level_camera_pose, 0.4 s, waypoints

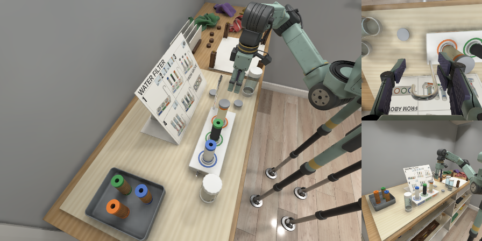R 213 480 534, -1 100 0, -42 -1 -91, 60. Base. Camera 685, -2 81 59, 100 2 0
R553620383499600500458499409060 B500500500

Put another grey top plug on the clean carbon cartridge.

R558639407499600501467500406060
